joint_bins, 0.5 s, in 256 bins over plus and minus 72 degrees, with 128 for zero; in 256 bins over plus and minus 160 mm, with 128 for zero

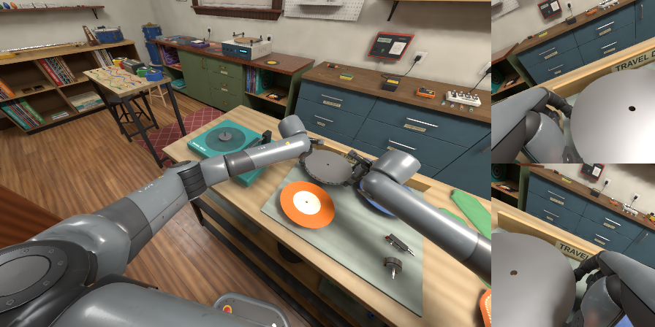R joints 26 66 -38 116 32 -71 88, 603 -280 33, 12 20 -97, 86 -52 0, 37, tips 15 10 123, 27 82 125, 6 44 75, -13 40 67. L joints 61 16 -56 73 40 -60 52, 675 -114 34, -7 -23 -97, -96 28 0, 36, tips 15 -10 123, 27 -82 125, 6 -44 75, -13 -40 67. Torso joints 610. Base. Camera 129 18 516, 68 16 -72, 23 -97 0

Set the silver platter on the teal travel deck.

129 128 129 129 130 126 128 93 130 129 128 128 128 128 128 128 128 128 128 128 129 128 129 129 128 126 129 95 130 128 129 128 128 128 128 128 128 128 128 128 128 128 128 128
